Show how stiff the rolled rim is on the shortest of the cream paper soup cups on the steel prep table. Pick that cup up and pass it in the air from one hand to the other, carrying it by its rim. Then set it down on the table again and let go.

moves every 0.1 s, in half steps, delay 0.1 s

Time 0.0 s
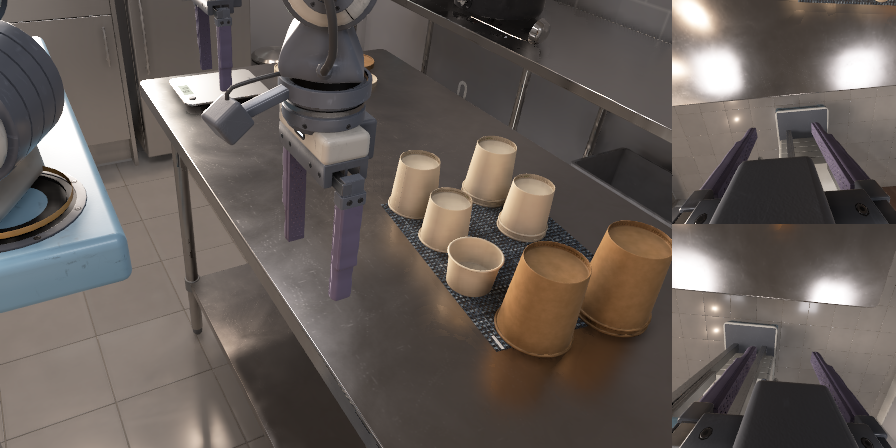C535 R500590358500600500548500412080e449474360 L458595473500600500548500412080e413477453

hold
R505502506500502500500
R515508516500504500492
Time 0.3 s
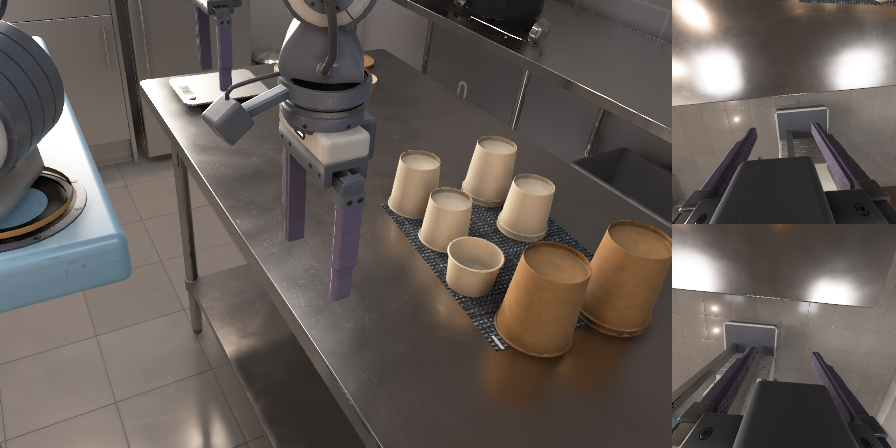C535 R500590358500600500548500412080e449474360 L458595474500600500548500412080e413477453

R533516535500508500500
R552526556503512500491
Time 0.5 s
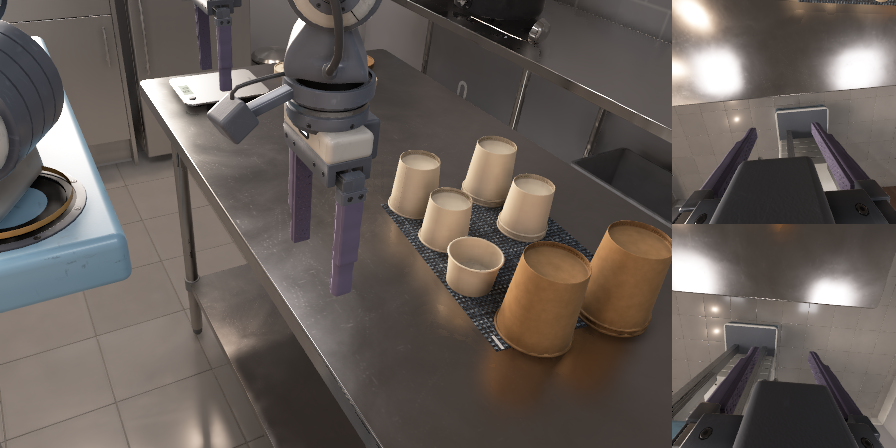C535 R502591360500600500547500412072e450474361 L458595474500600500548500412080e413477453

R566534573503518500500
R576538586504522499491
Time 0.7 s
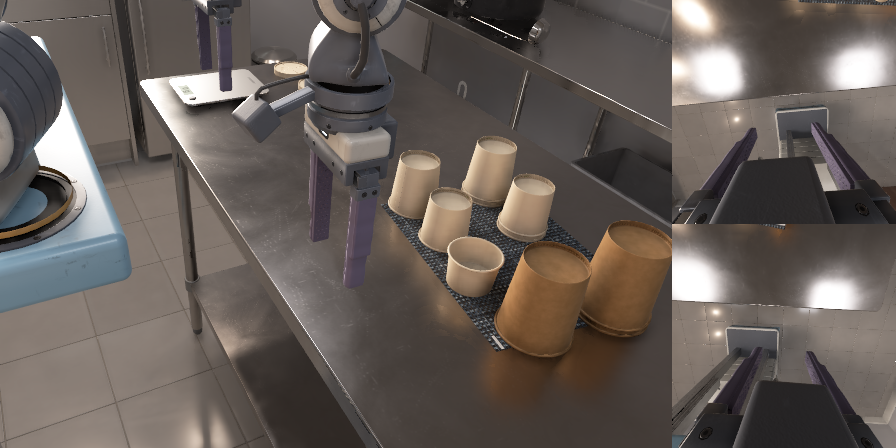C535 R506593365500600500543501410063e454475362 L458595473500600500548500412080e413477453

R581540589504526499500
R582540591504530499490
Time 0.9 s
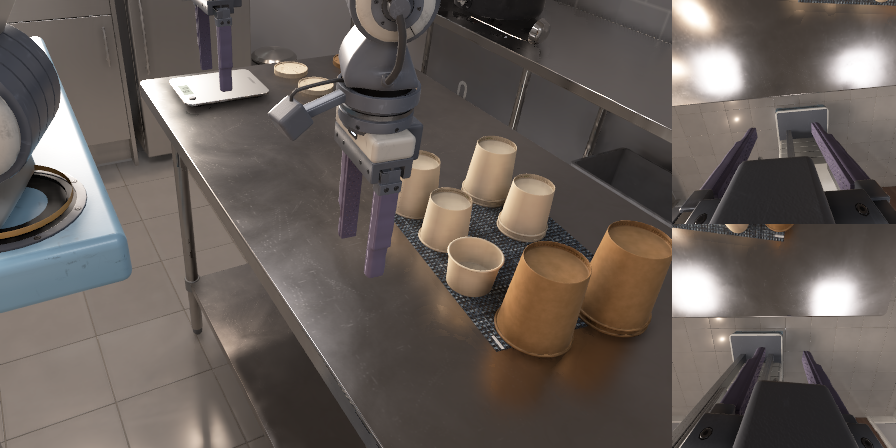C535 R513596372500600501537501407054e462478364 L458595473500600500548500412080e413477453

R582542591506532501500
R582542591506532501492
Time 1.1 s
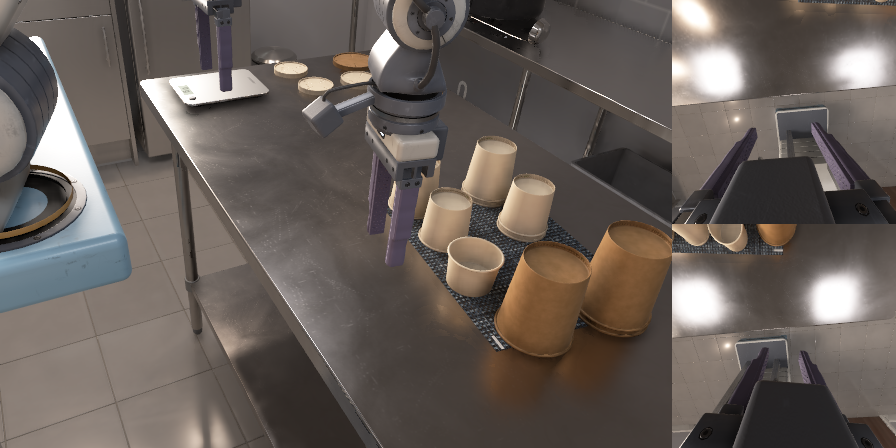C535 R520600380500600502529502404044e469482368 L458595473500600500548500412080e413477453

R582542591507532500500
R582542591506532498496
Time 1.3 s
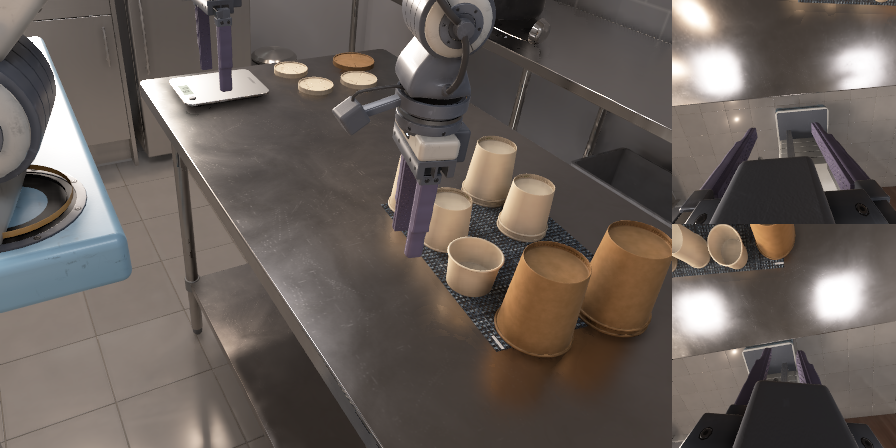C535 R527603388499600504519504402036e476486372 L458595473500600500548500412080e413477453

R581542589506532498500
R581544589504532499500
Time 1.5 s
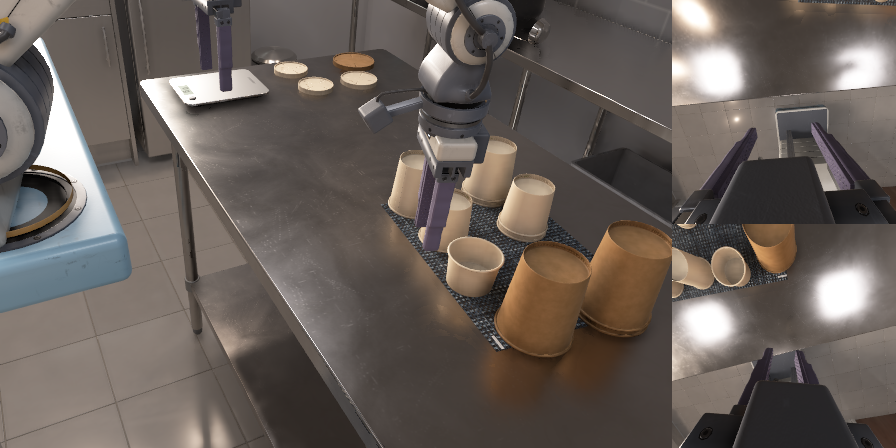C535 R534607396500600505510505401032e482491376 L458595473500600500548500412080e413477453

R581544589506530501500
R580544590506530501500
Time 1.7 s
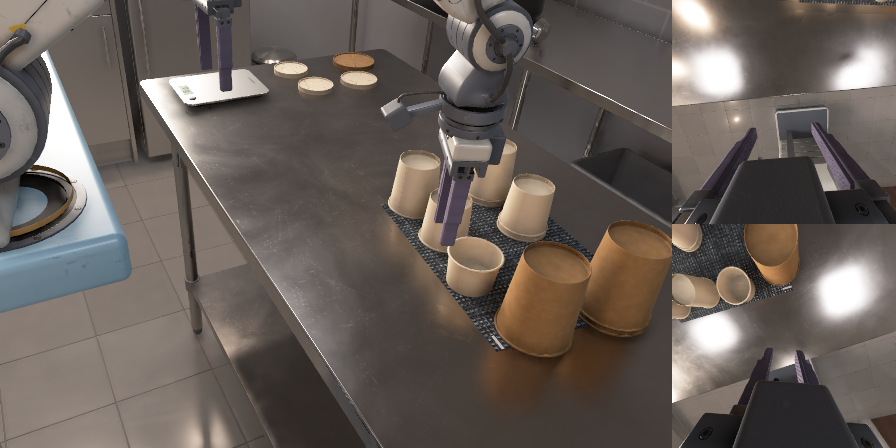C535 R541611403500600506500506400032e488497380 L458595473500600500548500412080e413477453

R578544589504526499500
R575544584504524499500
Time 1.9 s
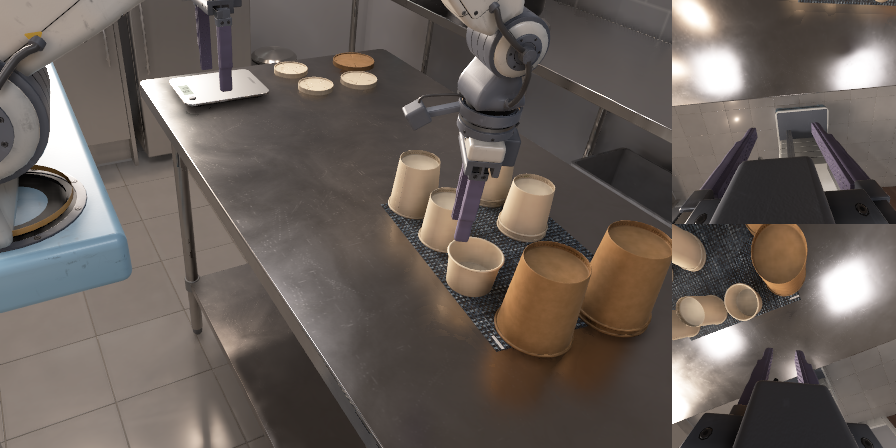C535 R548615411500600508492508401032e493504384 L458595473500600500548500412080e413477453

R564538572503518498500
R548530554503512498500
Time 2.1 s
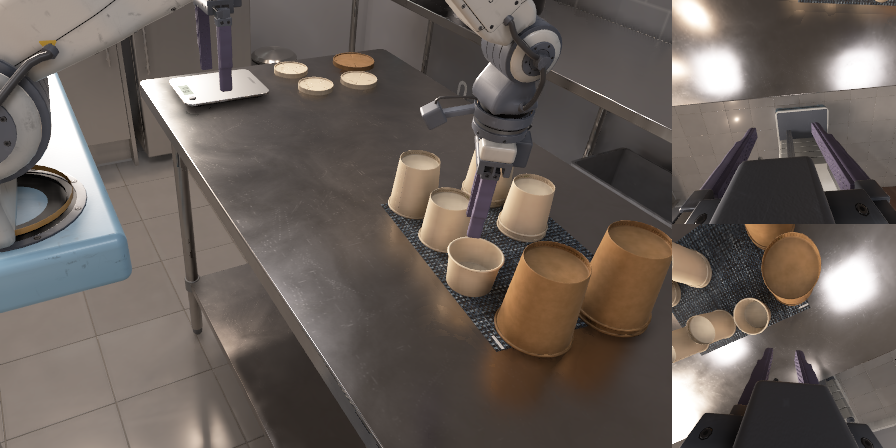C535 R554618418501600509485509402032e497512388 L458595474500600500548500412080e413477453

R529518533502508499500
R515510516502504499500
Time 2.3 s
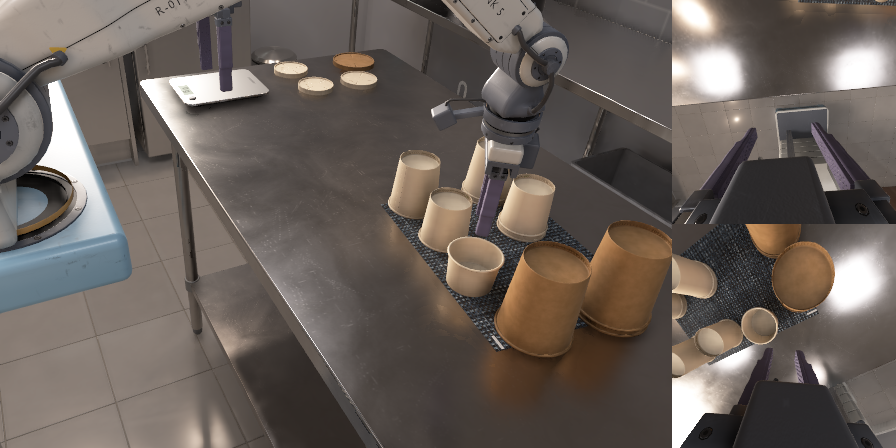C535 R558621423502600509482509402032e500518391 L458595473500600500548500412080e413477453

hold
R501500502
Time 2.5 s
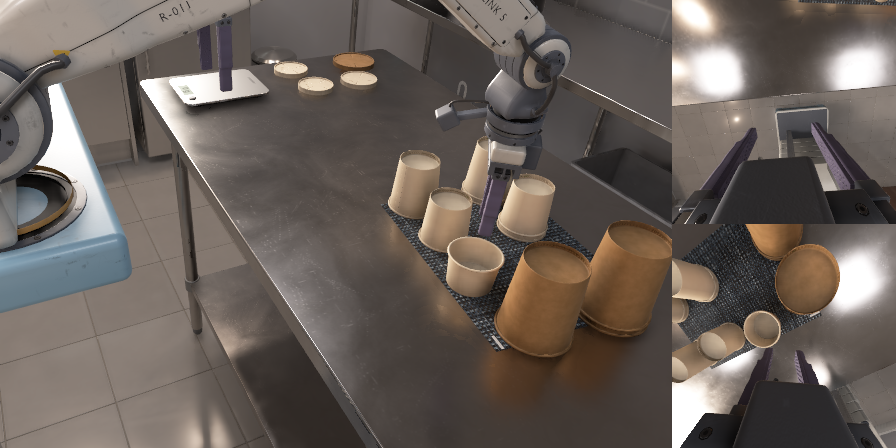C535 R559622424502600509480509402032e501521392 L458595473500600500548500412080e413477453

hold
hold
R502516503
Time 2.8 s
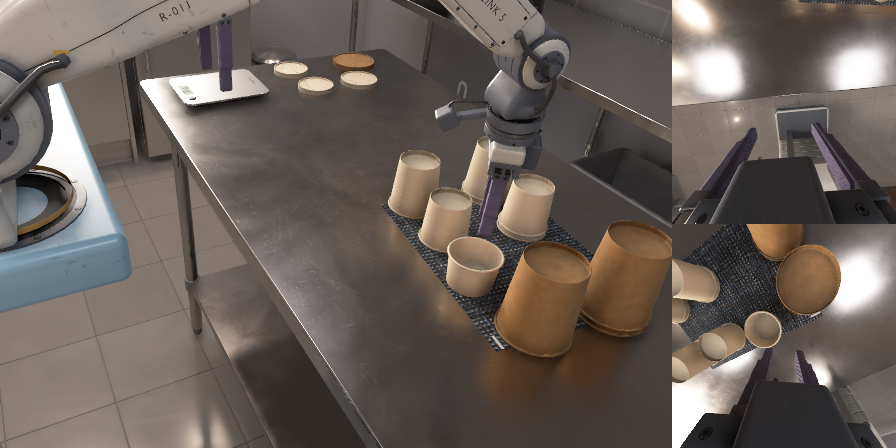C535 R559622424502600510480510402032e501521392 L458595474500600500548500412080e413477453

R507538510
R512574516
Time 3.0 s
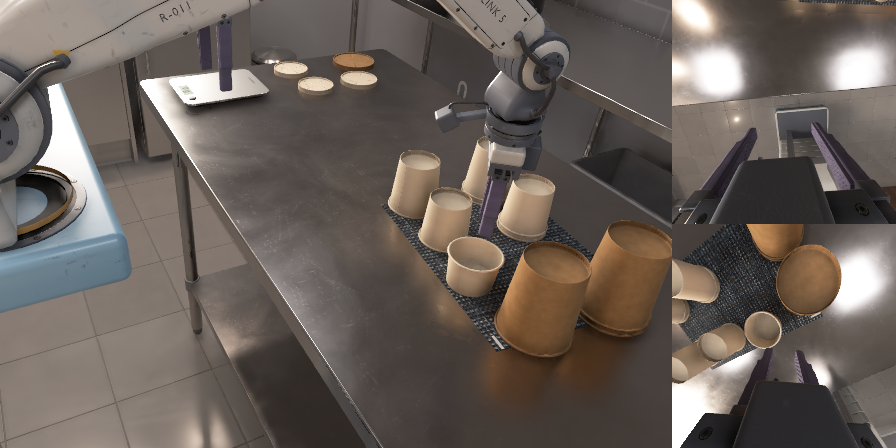C535 R560623425502600510480510402032e501521392 L458595473500600500548500412080e413477453

R513600520
R509612518
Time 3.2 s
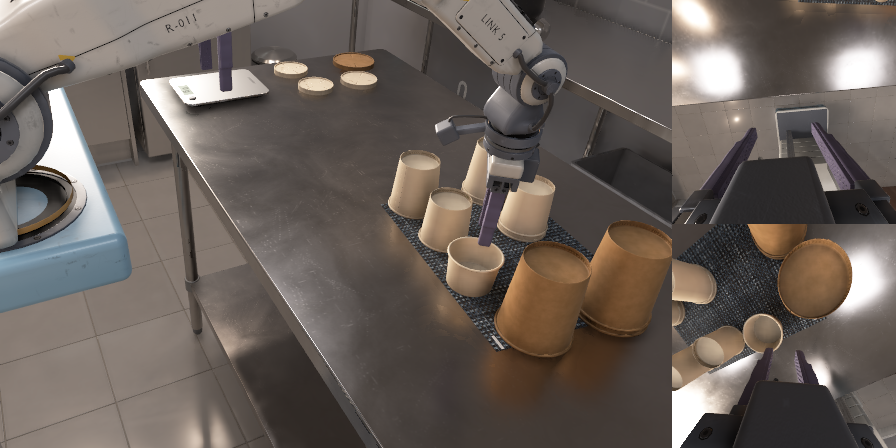C535 R561629426502600510480510402032e502526393 L458595473500600500548500412080e413477453

R505608514
R504586509
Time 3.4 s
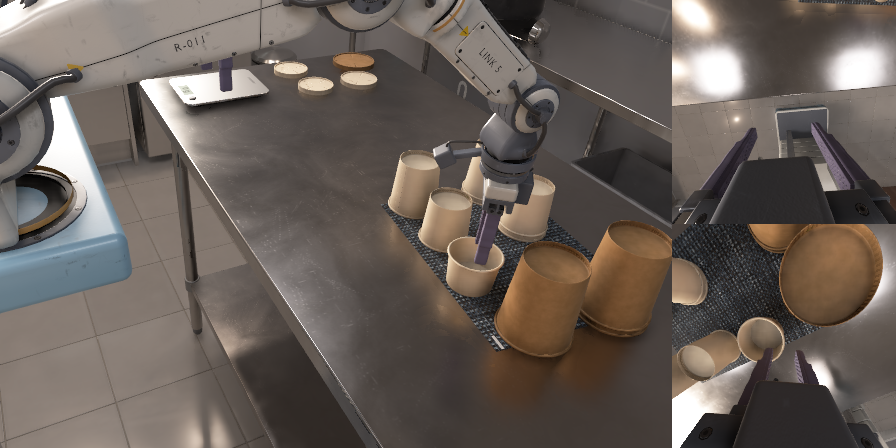C535 R562639428502600509480510402032e504534395 L458595474500600500548500412080e413477453

R502562506
R501534504
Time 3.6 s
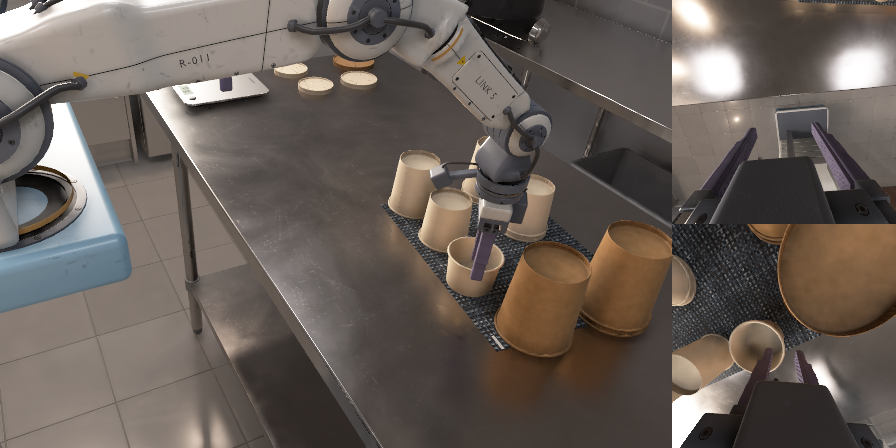C535 R562647428502600509480510402032e506541396 L458595473500600500548500412080e413477453

hold
hold
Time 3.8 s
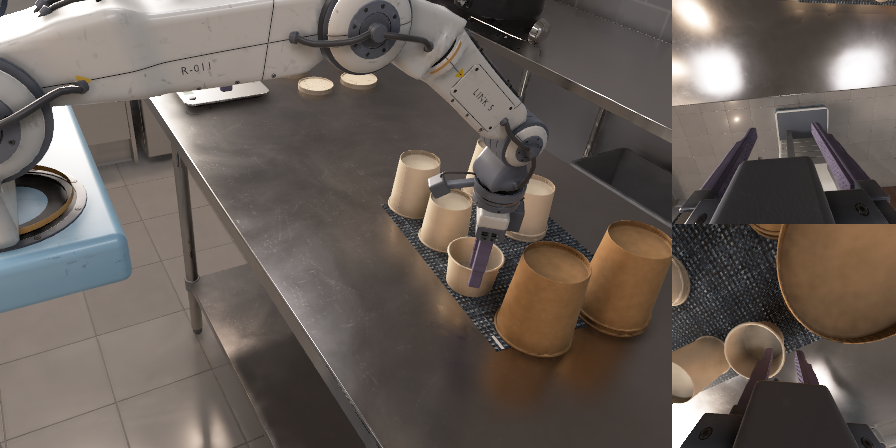C535 R562650429502600510480510402032e506544396 L458595473500600500548500412080e413477453

R500500500500500500468
hold
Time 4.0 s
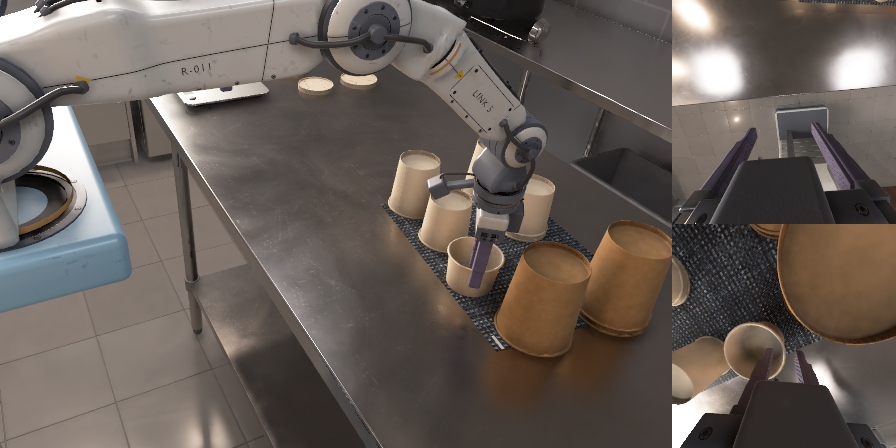C535 R562650429502600510480510402029e506545397 L458595473500600500548500412080e413477453

hold
hold
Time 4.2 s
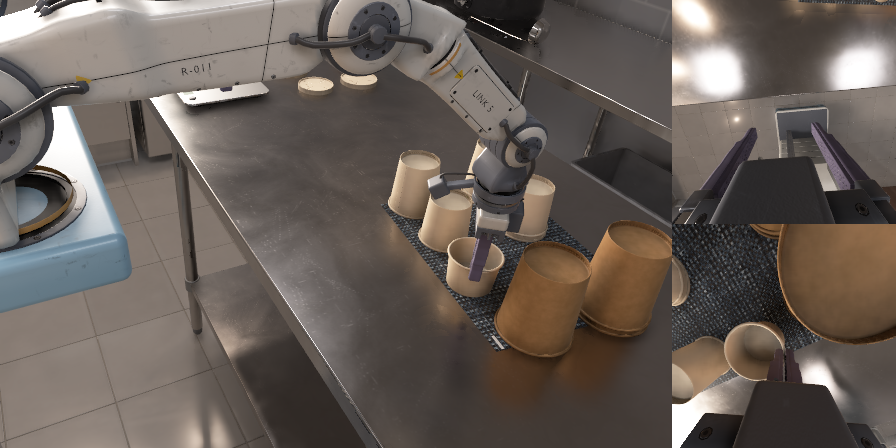C535 R562650429502600510480510402002e506545397 L458595473500600500548500412080e413477453

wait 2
R499482498 L512502493
R498462497500498500500 L529506489500500500489
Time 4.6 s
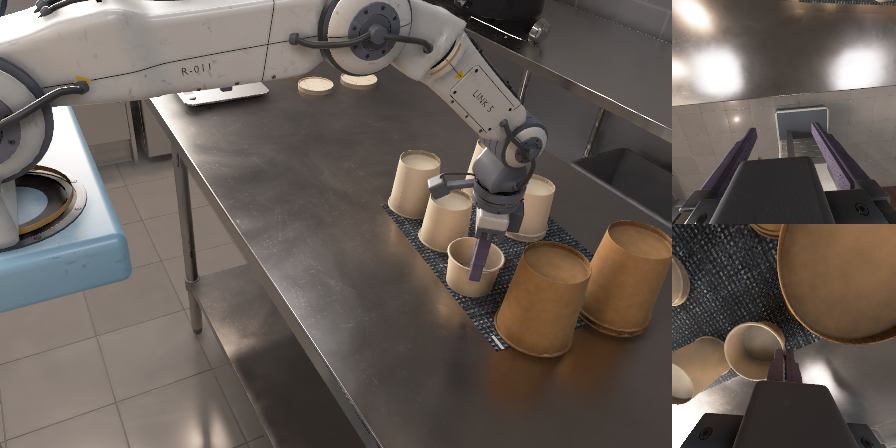C535 R562650429502600510480510402002e506545397 L458595473500600500548500412080e413477453

R489432496500492500500 L555510477499500498500
R476414491500482500500 L578516467496500498488
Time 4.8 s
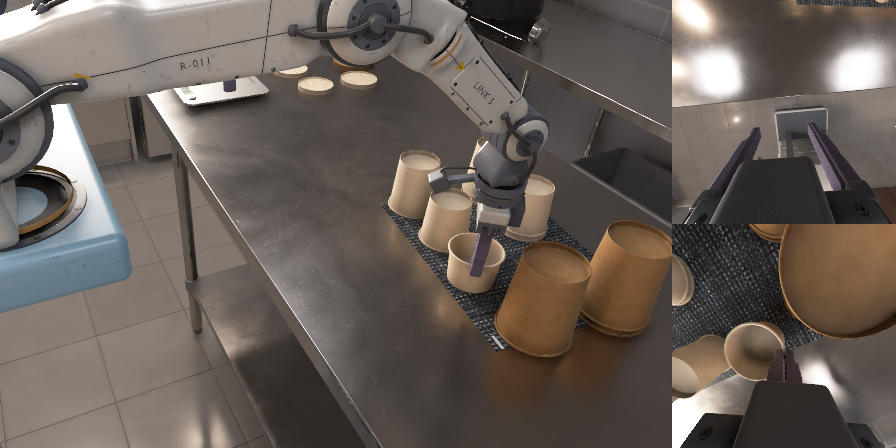C535 R562646429502600510481510402002e506542396 L461595472500600500548500412069e414477453

R454414485500470500500 L598518457
R434430479498460501500 L608520454496500498487
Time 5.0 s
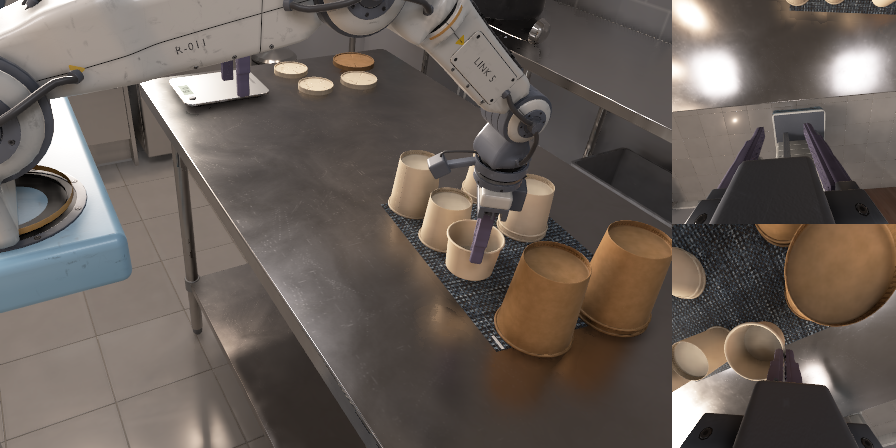C535 R560638428502599510487510401002e504535396 L468596469500600499548499412057e418479453

R426450478500454503500 L613522451495500496500
R426460478500452503500 L612524449495500496490
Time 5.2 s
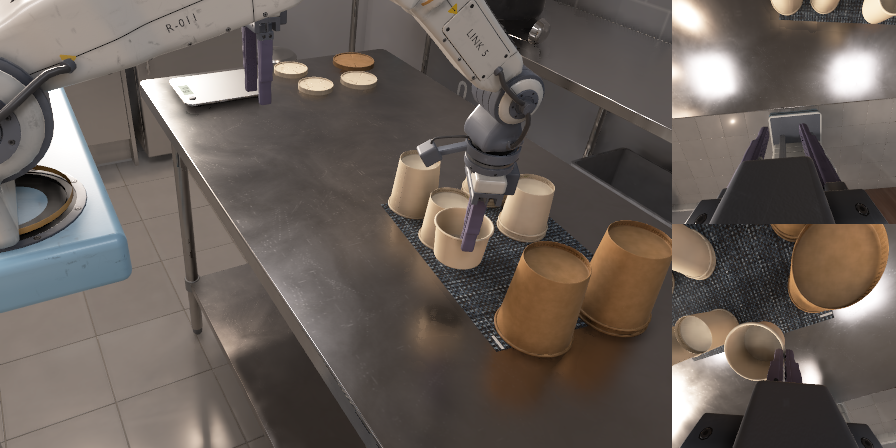C535 R554633426501600510499510400002e502526395 L478598465501600498548498412044e425482453

R427464479500452500500 L611524445494500495500
R427466479500452500500 L609526442495500496500
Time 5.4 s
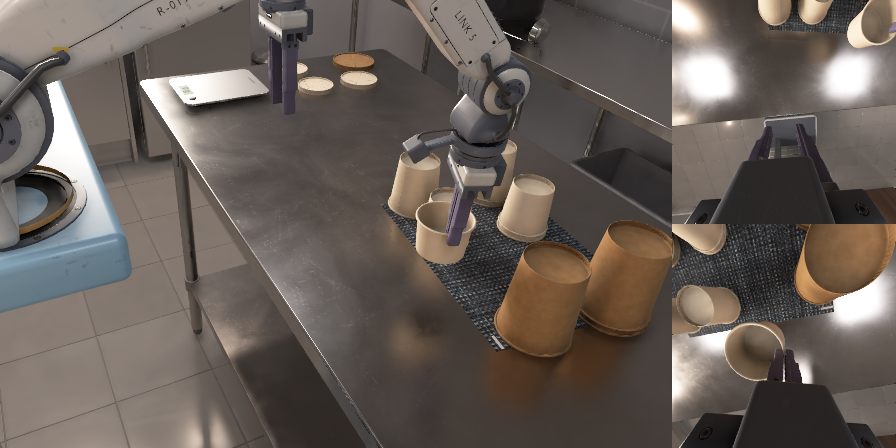C535 R547629424499600510513510401002e499519394 L487600461501600496548496412034e432486452

R421464481500452500500 L606528438494500495500
R418464481498454501500 L603530434495500496500
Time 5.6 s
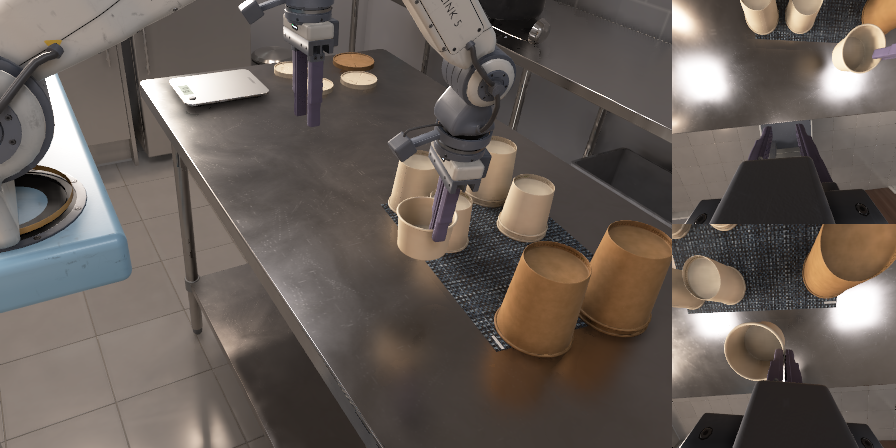C535 R541626422498600510527510404002e496513393 L497603456502600495548494412034e438490451

R428468484498462501500 L594530432495500496500
R443476487498474501500 L583530434
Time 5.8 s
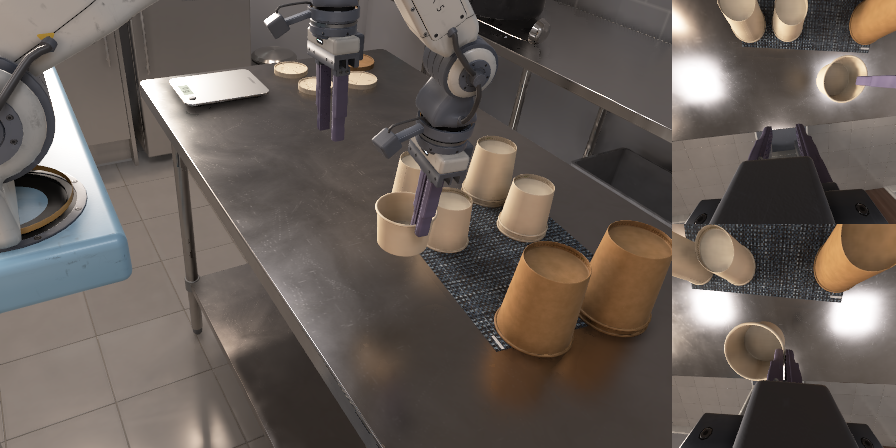C535 R534623421497600509540510409002e492508392 L506605451503600493548493413034e444495449

R467486492500486503500 L563526443498500497500
L543520458498500497500
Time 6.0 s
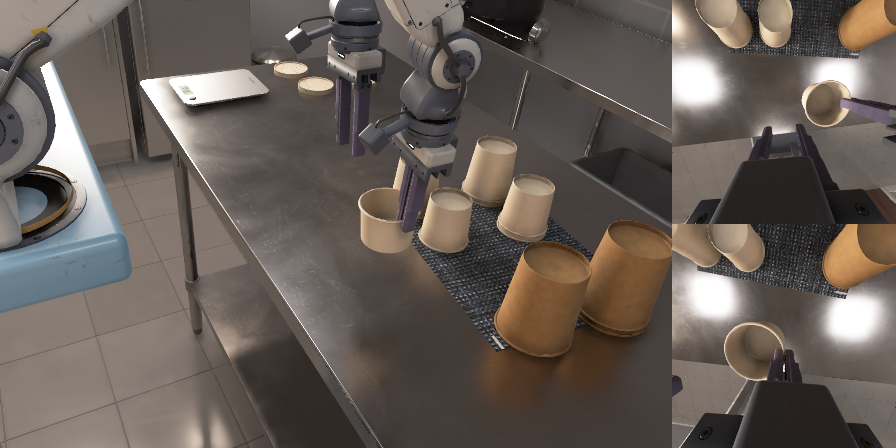C535 R530621420496600509547509412002e489504391 L513608445503600492548492413034e450501447

R496498498 L524512475
R499500498500500500500
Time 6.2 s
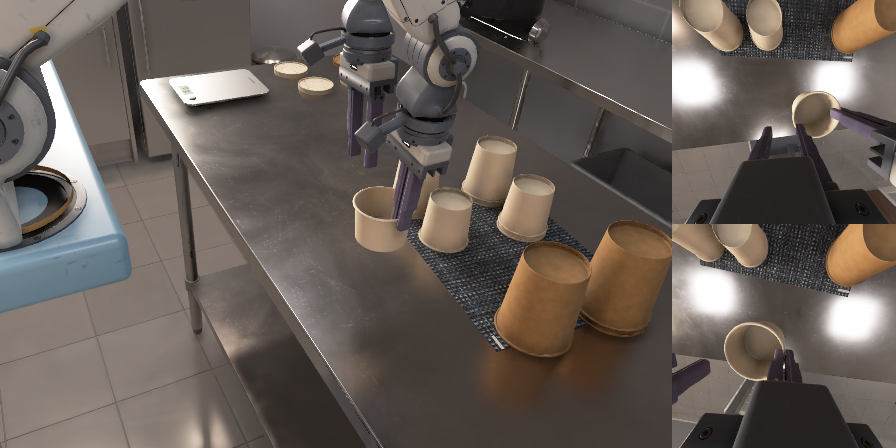C535 R529621419495600509548510413002e488503391 L516609441504600492548491413034e452504445

hold
hold
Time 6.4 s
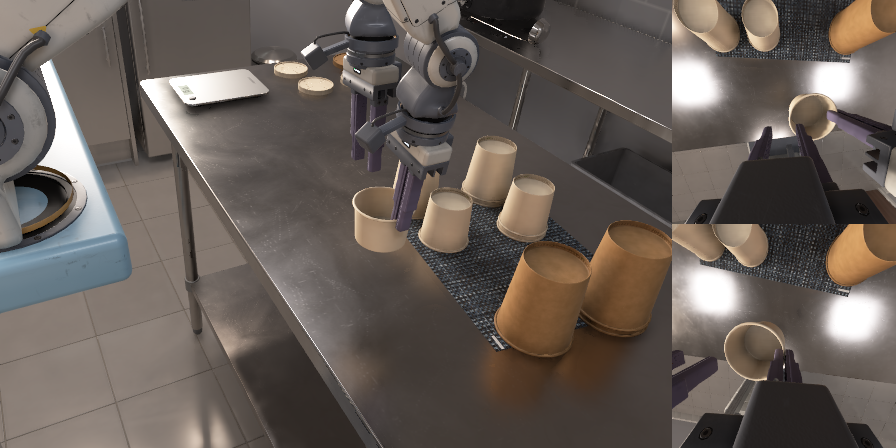C535 R528621419495600509548510413002e489503391 L517610441504600492548491413034e453505444

hold
L504510495
L506524488
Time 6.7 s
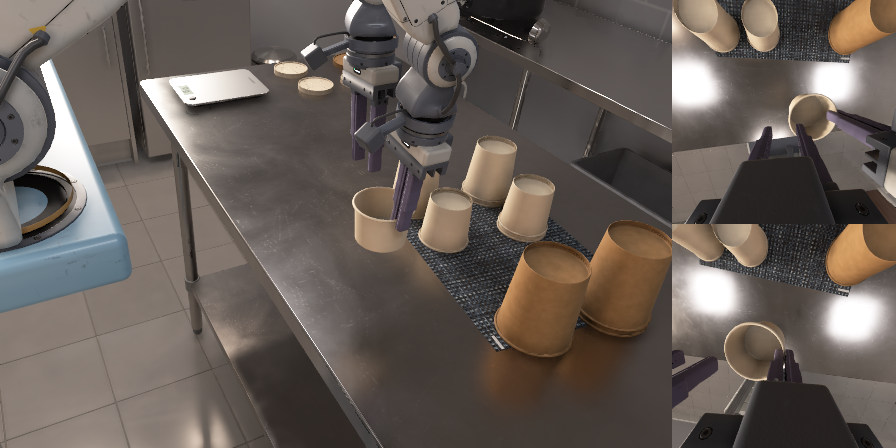C535 R528621419495600509548510413002e488503391 L517610441505600492548490413034e453505444

L508542484
L508552484
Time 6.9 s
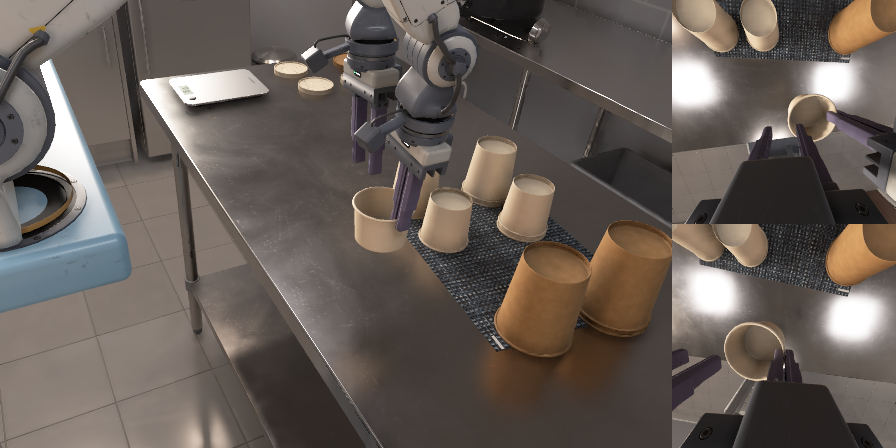C535 R528621419495600509548510413002e488503391 L517611440505600492548490413034e454506444

L506550488
L504542492
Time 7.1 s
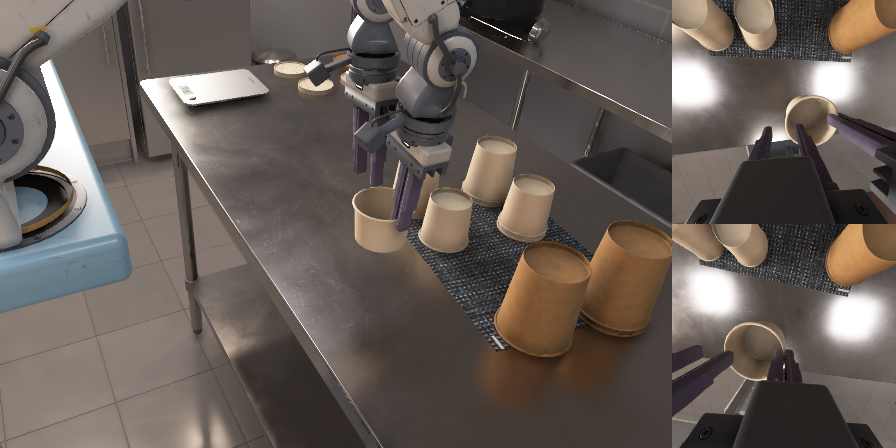C535 R528621419495600509548510413002e488503391 L518616438505600492548490413034e456509443

L502524496
hold
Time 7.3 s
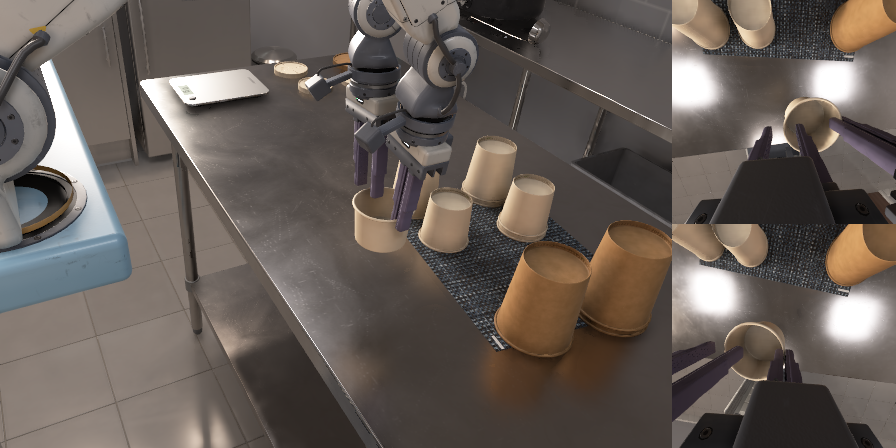C535 R528621419495600509548510413002e488503391 L518620438505600492548490413034e458511443

hold
L500500500500500500466
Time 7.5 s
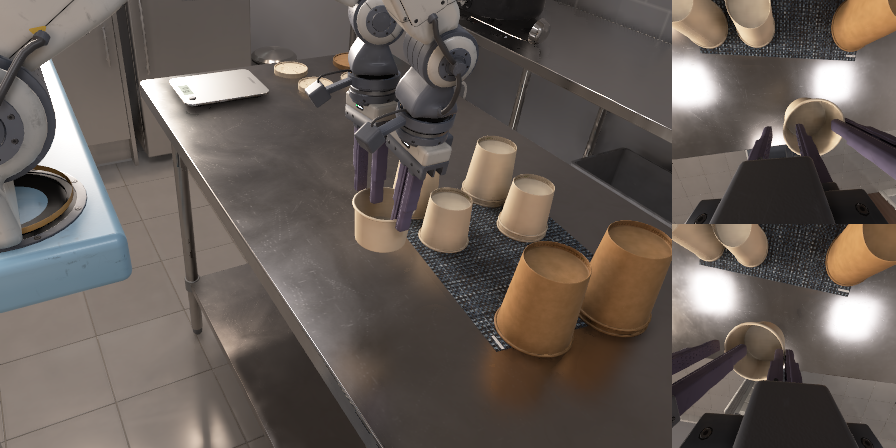C535 R528621419495600509548510413002e488503391 L519621437505600492548490413034e458512443

hold
hold
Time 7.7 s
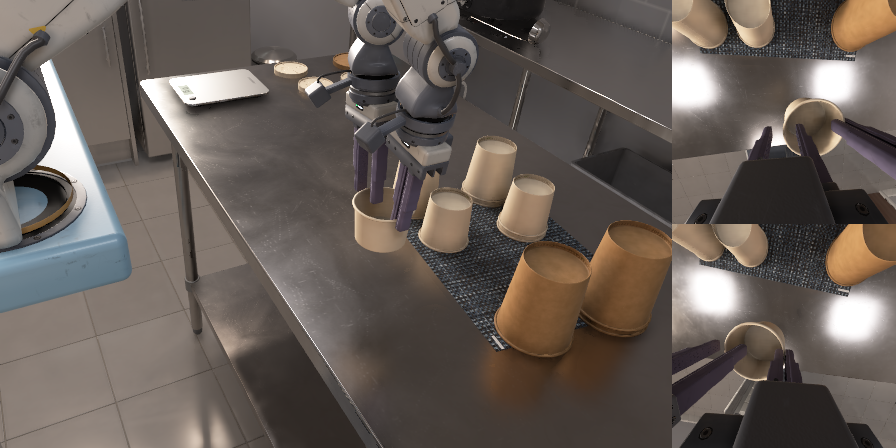C535 R528621419495600509548510413002e488503391 L518621437505600492548490413025e458512443

hold
hold
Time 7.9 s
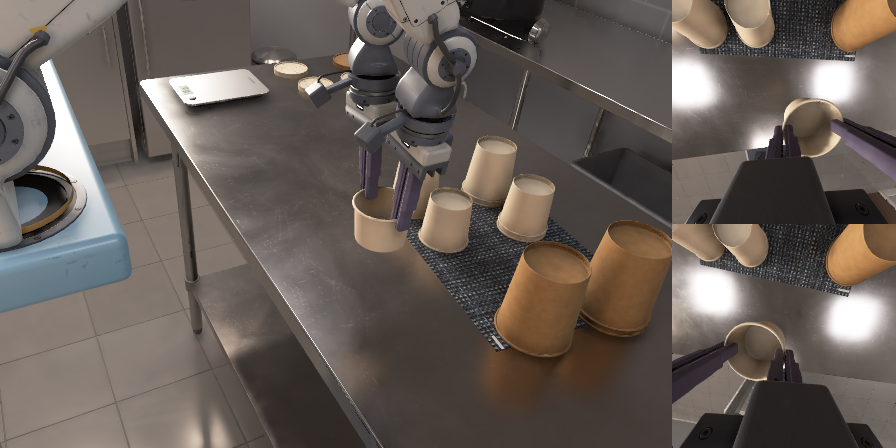C535 R528621419495599509548510413002e489503391 L519621437505600491548490413003e458512443

hold
R500500500500500500530
hold
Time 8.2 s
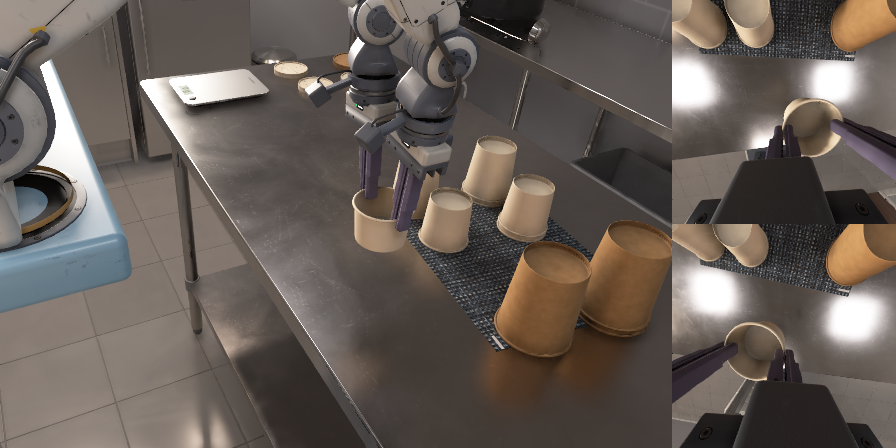C535 R528621419495599509548510413002e489503391 L519621437505599491548490413003e458512443

hold
hold
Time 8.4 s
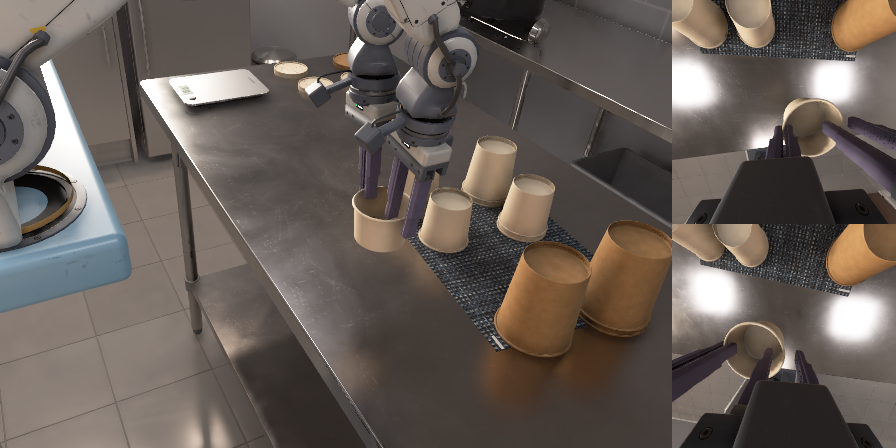C535 R528621419495599509548510413032e489503391 L518621438505600492548490413003e458512443

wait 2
R502484499 L498516501
R501466494 L498536504
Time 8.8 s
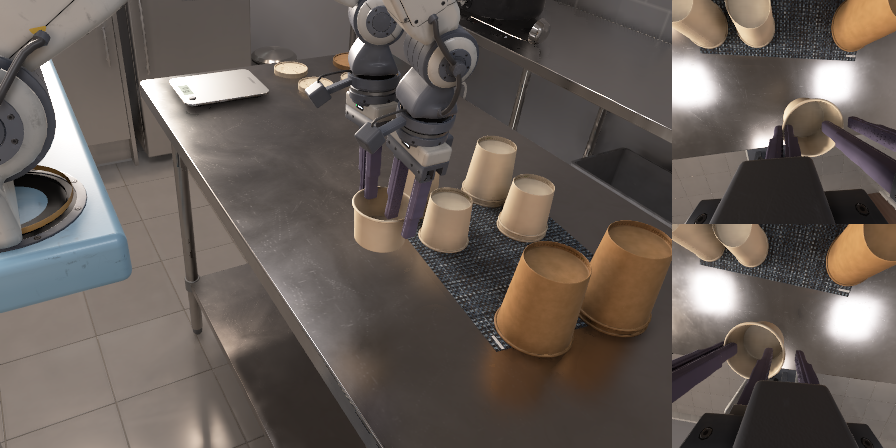C535 R528621419495599509548510413032e489503391 L519621437505600492548490413003e458512443

R504440482 L492568513
R507422465500500500515 L486590525
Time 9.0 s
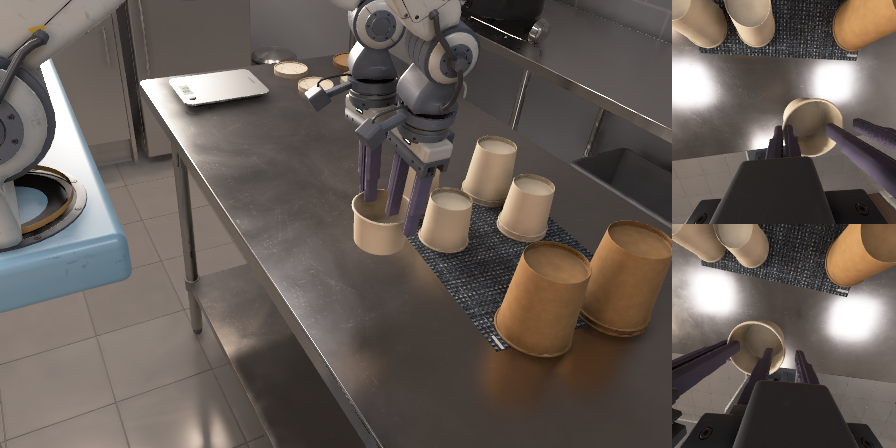C535 R529619419495599509548510413032e488501390 L518623438505600492548490413003e459513443

R513420438 L482602533
R517428415500500500539 L480602537
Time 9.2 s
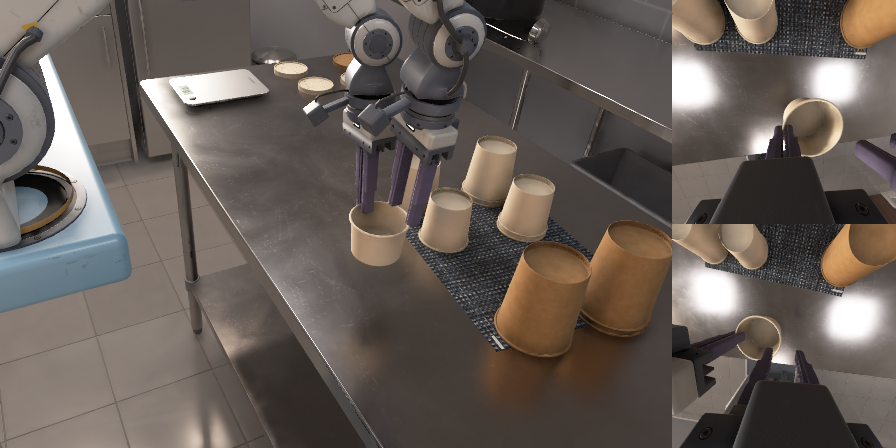C535 R529613417495599509548510413034e485498388 L518631439504600492548491413003e461517444

R519438401 L484584529
R519446401498500501506 L489564518
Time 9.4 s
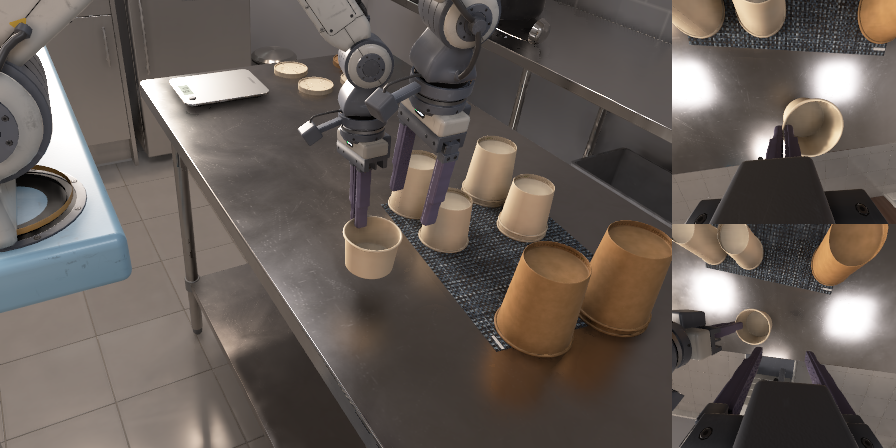C535 R531606410496599509548510413074e483494383 L516640442504600491548490413003e463522446

R515458419 L493544510
R511470442 L496532505
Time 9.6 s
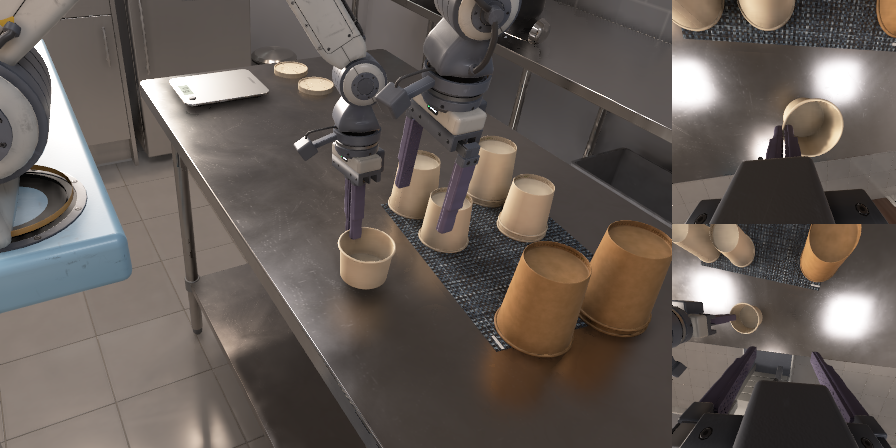C535 R532601401495599509548510413080e482491378 L515646444504600491548490413003e465526447

R506484468 L497520502
hold
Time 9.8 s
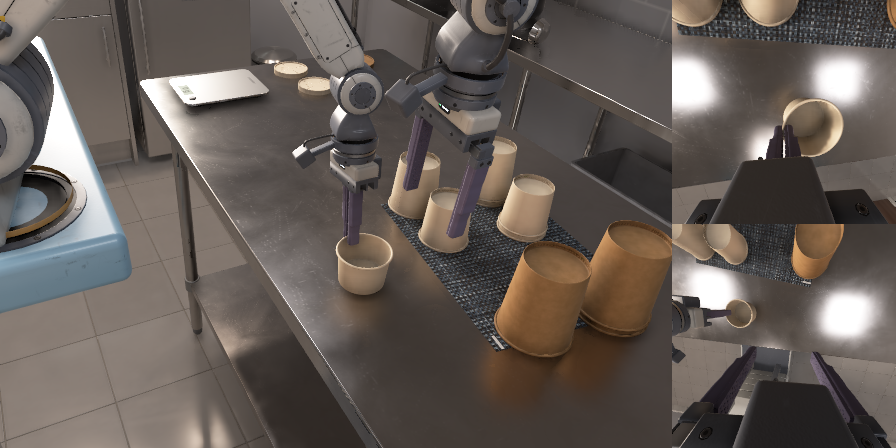C535 R534598396495599509548510413080e481490375 L514649445504600492548490413003e466528447

L500504500
hold
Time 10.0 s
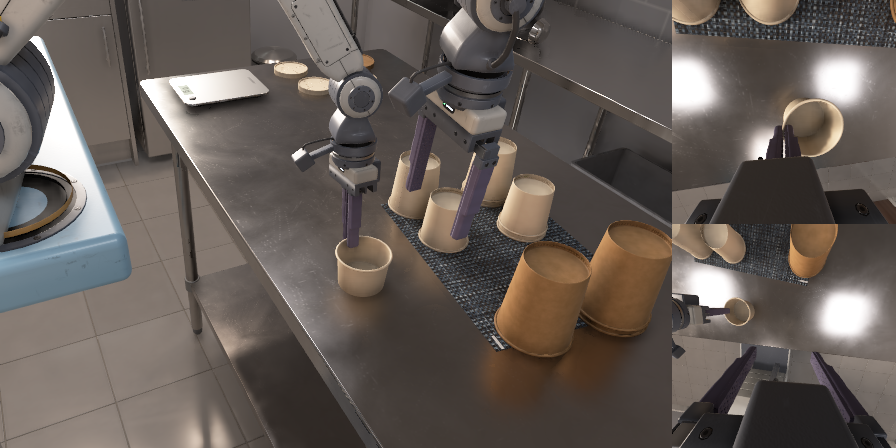C535 R534597394495600509548510413080e481489374 L514650445505600491548490413003e466529448

hold
L500502500500500500530
hold
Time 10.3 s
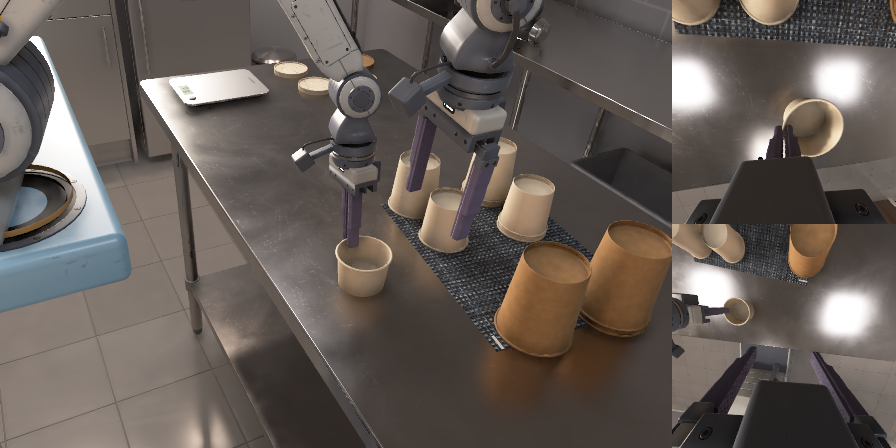C535 R534597394495600508548510413080e481489374 L514650445505600491548490413003e466529448

hold
hold
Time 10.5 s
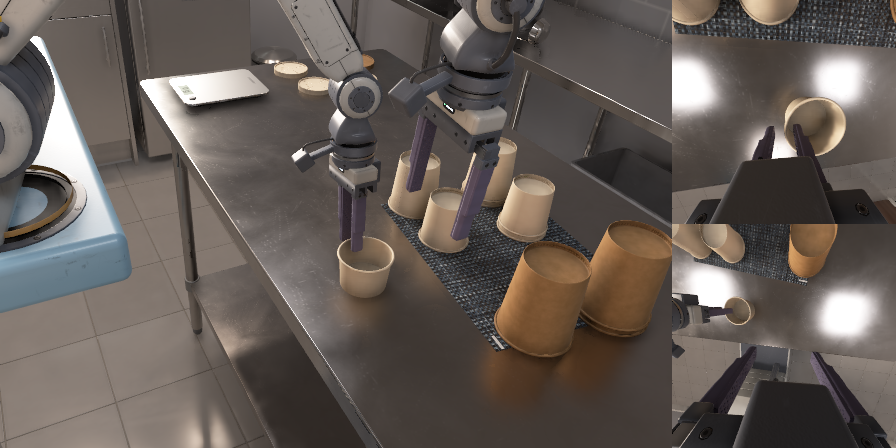C535 R534597394495600508548510413080e481489374 L514650445505599491548490413033e466529448

L500498500
L498484501
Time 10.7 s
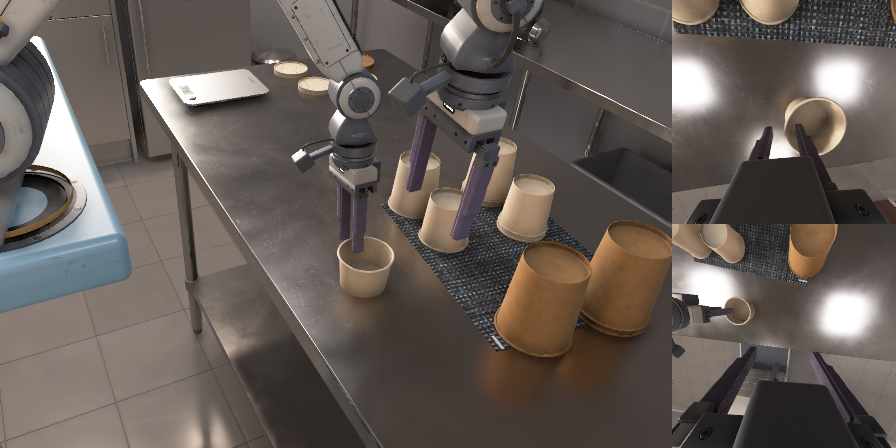C535 R534597394495600508548510413080e481489374 L514650445505600491548490413033e466529448

L496464505500500500503
L486432515
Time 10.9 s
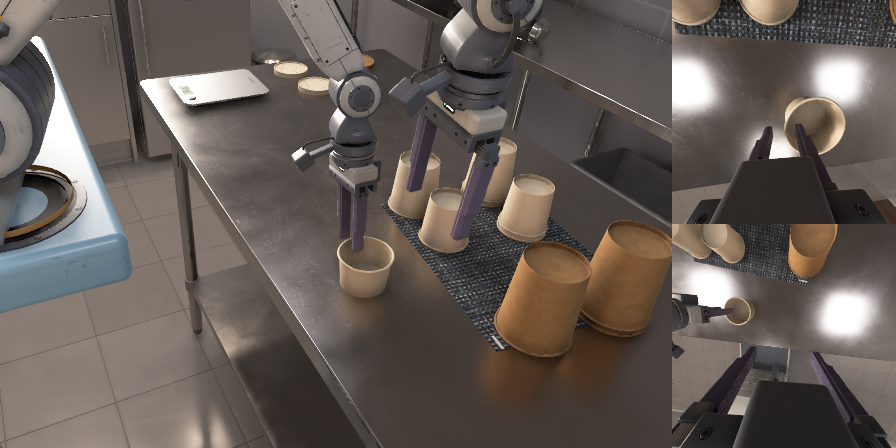C535 R534597394495600508548510413080e481489374 L514649445505600491548490413033e466529448

L476410528500500500534
L458404544
